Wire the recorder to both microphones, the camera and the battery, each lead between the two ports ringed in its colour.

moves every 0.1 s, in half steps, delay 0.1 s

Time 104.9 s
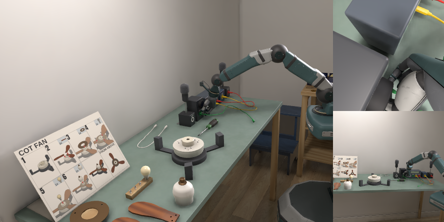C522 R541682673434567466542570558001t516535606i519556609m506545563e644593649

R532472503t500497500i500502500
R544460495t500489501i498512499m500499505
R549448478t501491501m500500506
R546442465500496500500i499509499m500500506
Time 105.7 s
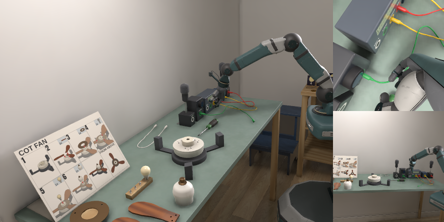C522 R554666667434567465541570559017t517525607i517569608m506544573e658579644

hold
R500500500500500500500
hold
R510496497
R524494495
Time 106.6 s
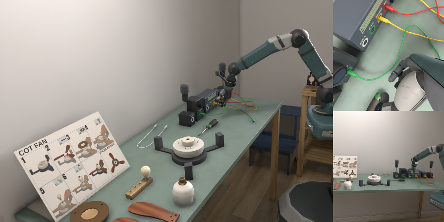C522 R565666664434567465541570559016t517525607i517568608m506544574e666574642

R519502496
hold
R500500500
hold
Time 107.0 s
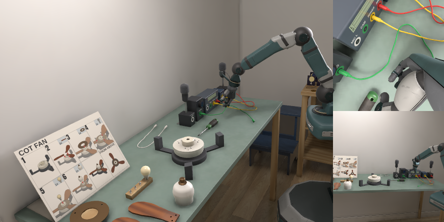C522 R569666663435567465541570559016t517525607i517568608m506544574e670572641

hold
B500500506
B500500517
B500500530
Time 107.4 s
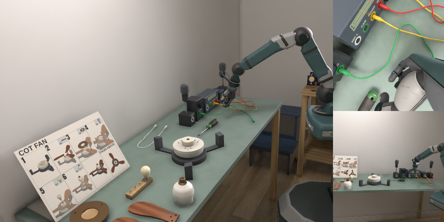C522 R568666661435567464540570559016t517525607i517568608m506544574e670572640

R499500498 B500500542
R499500498 B500500552
R500500497 B500500561
B500500567
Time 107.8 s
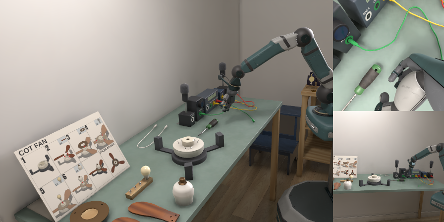C522 R565666641440567456532570564016t517525607i517568608m506544574e669572635

B500500573
B500500577
R499500498 B500500579
B500500578
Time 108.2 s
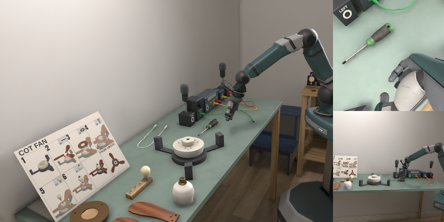C522 R566666606451567444517570569016t517525607i517568608m506544574e669572623

B500500576
B500500572
B500500566
B500500558
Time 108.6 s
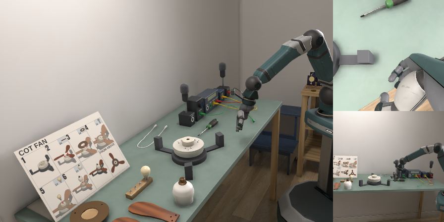C522 R574666572465567435502570571016t517525607i517568608m506544574e671572612

R501500502 B500500548
B500500537
R498498501 B500500526
R498498501 B500500514
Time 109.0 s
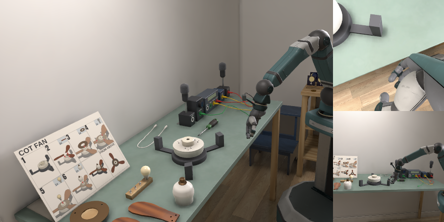C522 R583666554474567431492570571016t517525607i517568608m506544574e674572605

R500500503 B501500508
B505500514
B511500528
R499502496 B517501544
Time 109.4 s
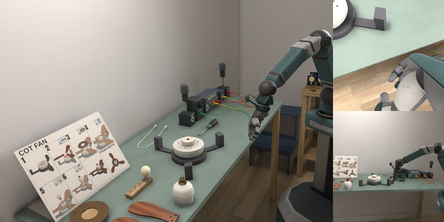C522 R585666548477567430489570570016t517525607i517568608m506544574e674572603

B521501557
R500500497 B524501565
B526502570
B527502574
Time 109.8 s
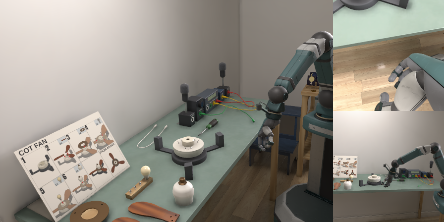C522 R593666521489567427477570568016t517525607i517568608m506544574e671572591

B526502571
B524502565
B522501558
B518501546
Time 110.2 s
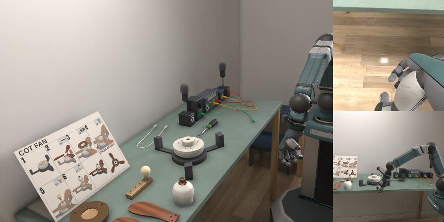C522 R609666490505567426464570561016t517525607i517568608m506544574e671572575

B512501533
R500498503 B506500518
hold
R498500501
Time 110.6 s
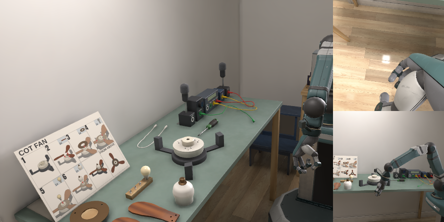C522 R617666479511567427459570558016t517525607i517568608m506544574e671572567

hold
R500500500
hold
hold
R496488505500502500500t500501500
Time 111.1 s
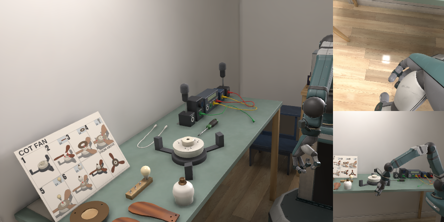C522 R616666480511567427459570558016t517525607i517568608m506544574e671572568

R491478514502504499500
R476470538505510496500
R463470563508516494500t500501500
R454476588511522492500
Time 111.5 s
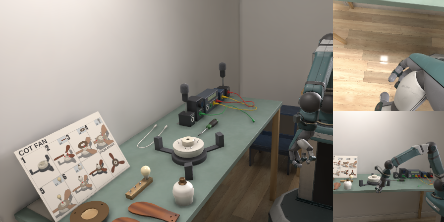C522 R613661485508569428463569562015t517526607i517568608m506544574e672571570

R450484603513526488500
R449490611515528486500
R453494616515528484500
R458496617515530484500
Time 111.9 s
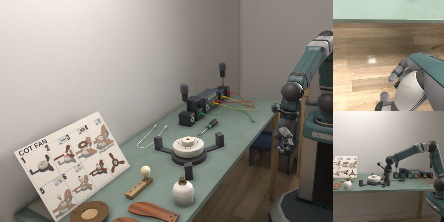C522 R603658507501575433482566573015t518526607i517568608m506544574e672569577

R464498618514530482500
R467502618514530482500
R472504619513532480500
R477504618511534479500
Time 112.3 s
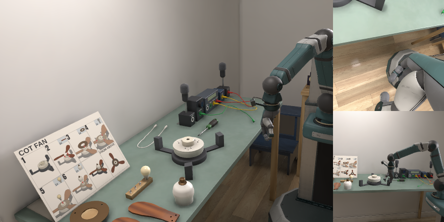C522 R595658533498581441507559581015t518526607i517568608m506544574e670568583

R482504619511534479500
R487506618510534477500
R490508616510536477500
R494508615509536476500
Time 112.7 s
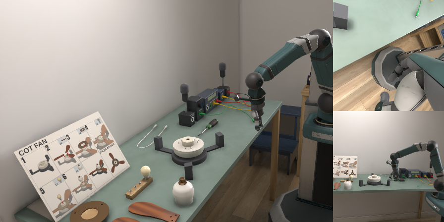C522 R591659559497586448536549579015t518526607i517568608m506544574e666569588

R499510614506536475500
R503512613506536475500
R506512614506538475500
R510512616503538475500
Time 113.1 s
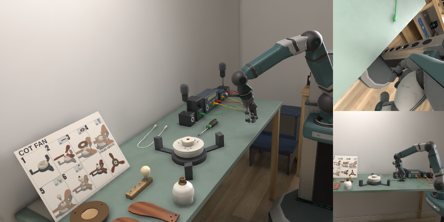C522 R591661585499588453564537568015t518526607i517568608m506544574e660570594

R516514614503538475500
R520516613502538476500
R522518611499538476500
R527520612499538476500
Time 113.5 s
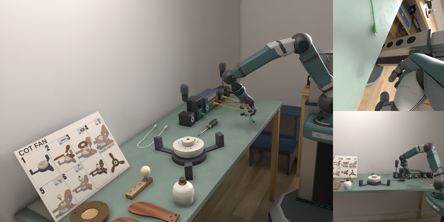C522 R595664611502588453585523547015t518526607i517568608m506544574e653573604

R533524610497540477500
R539528608496538478500
R541532604494536479500
R543538590496534481500
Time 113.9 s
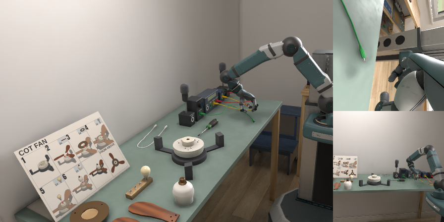C522 R603669635503586449598509520015t518526607i517568608m506544574e648579617

R538542569498526487500
R525540539500516493500
R510532517499508496500
R502518503
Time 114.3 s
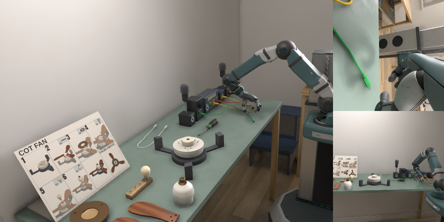C522 R610677648501585447600501503015t518526607i517568608m506544574e646585629

hold
hold
hold
R507506502501502502500
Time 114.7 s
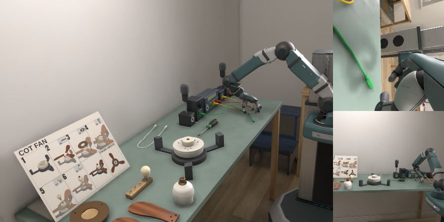C522 R610678649501585447600500503015t518526607i517568608m506544574e645586630

R515514504501504502500
R516530505500504500500
R512544503
R506542501500502500500
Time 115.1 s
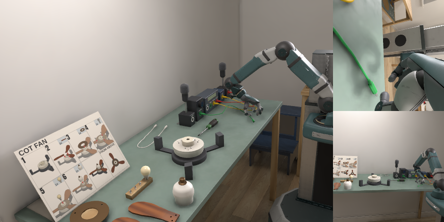C522 R613683650500585447600501500015t518526607i517568608m506544574e645586631

R503532500
R502524499
R500518500
R499510498
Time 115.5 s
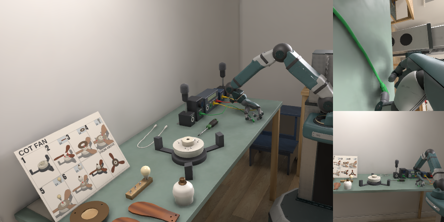C522 R614690650500585447600500500015t518526607i517568608m506544574e643589633

hold
Ri500499500
R500500500
hold
R500502500
R500504500
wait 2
R500502500
R500500500t500505500i500495500
R498500501
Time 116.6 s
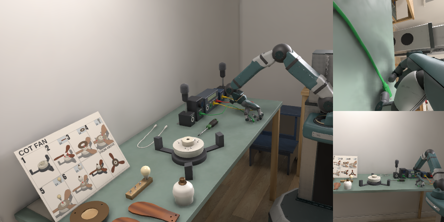C522 R614691649500585447600500500014t517526606i517567607m506544574e643589633

R497500500
R494500499i500497500
R494500499500498500500t500501500
R494500499t500499500i500499500
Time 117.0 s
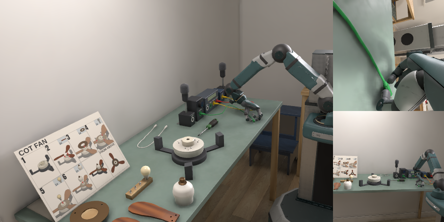C522 R613691649500585447600500500007t517531607i518563608m506544574e642590633

R494500499t501504497i501494497m500500499
Rt501511494i502488494m500500497
R498500501t501512494i502487494
Rt501512495i502489495m500500497
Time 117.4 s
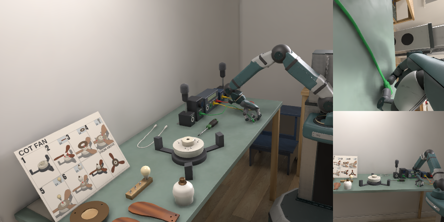C522 R612691649500585447600500501001t518534604i519558606m506544573e642590633

Rt502513493i503487493m500500497
Rt502515492i503486492m500500497
R500496500i503485492m500500497
R500490500t501516491m500500497
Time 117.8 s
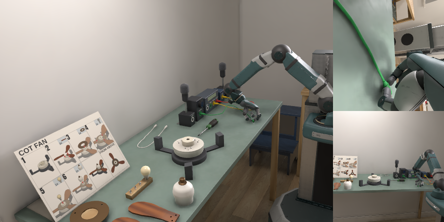C522 R612690650500585447600500501001t518535606i519557606m506544569e642590633

R500482500m500500497
R500474500
R500468500t502516490m500500497
R502464499
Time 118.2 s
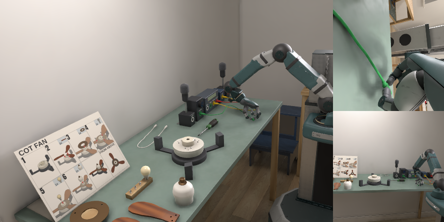C522 R612687650500585447600501501000t518535606i519557607m506544565e643589632

R500466500
R500472500
R500484500
hold
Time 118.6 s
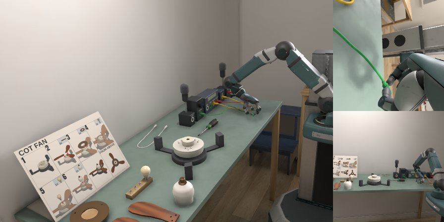C522 R612680650500585447600501501000t518535606i519557607m506544563e645586631

hold
hold
R500490507498500501500
R500476517498500504500
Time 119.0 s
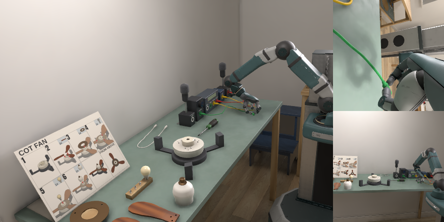C522 R612679650500585447600500501000t518535606i519557607m506544563e646586630

R501458534493498510500
R501444547489494518500
R498442554485486526500
R498446554481478532500
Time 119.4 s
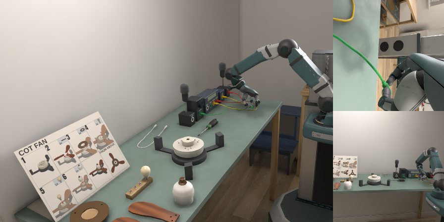C522 R612669658493581442599511504000t518535606i519557607m506544563e649584632

R496454551481470537500
R493460548482464539500
R491468544483460540500
R490474543486456541500
